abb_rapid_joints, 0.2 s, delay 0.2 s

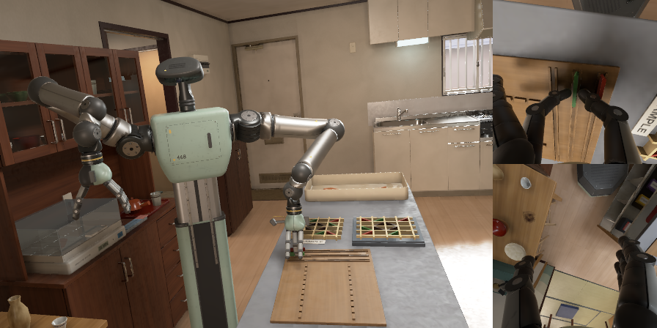R joints -23 134 30 120 -68 33 57, 445 -327 357, 0 0 -100, 0 100 0, 126, tips 0 -75 145, 23 74 147, 0 74 147, -23 74 147. L joints 55 79 -93 132 -58 -31 107, 307 321 34, 10 -5 -99, -90 43 -11, 10, tips 0 15 145, 23 -102 129, 0 -13 147, -23 -102 129. Torso joints 834. Base. Camera 1659 -128 687, -96 20 -20, 23 97 -11
T_ROB_R: MoveAbsJ [-23.4,133.6,30.5,119.9,-67.5,33.1,57.3], vmax, fine, tool0;
T_ROB_R: g_MoveTo 126.1;
T_ROB_R: Set_thumb [0.0,-75.3,145.1];
T_ROB_R: Set_index [23.0,73.6,146.7];
T_ROB_R: Set_middle [0.0,73.6,146.7];
T_ROB_R: Set_ring [-23.0,73.6,146.7];
T_ROB_L: MoveAbsJ [55.5,79.2,-92.8,132.2,-57.7,-30.7,107.5], vmax, fine, tool0;
T_ROB_L: g_MoveTo 9.7;
T_ROB_L: Set_thumb [0.0,14.6,145.1];
T_ROB_L: Set_index [23.0,-102.4,129.0];
T_ROB_L: Set_middle [0.0,-12.8,146.8];
T_ROB_L: Set_ring [-23.0,-102.1,129.4];
Set_torso [833.5];
Set_base [0.0,0.0,0.0];

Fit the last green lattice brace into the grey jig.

T_ROB_L: MoveAbsJ [55.2,79.1,-92.9,132.0,-57.2,-30.9,107.2], vmax, fine, tool0;
T_ROB_L: g_MoveTo 0.2;
T_ROB_L: Set_thumb [0.0,5.3,143.7];
T_ROB_L: Set_index [23.0,-101.8,129.4];
T_ROB_L: Set_middle [0.0,-1.2,144.6];
T_ROB_L: Set_ring [-23.0,-101.8,129.9];
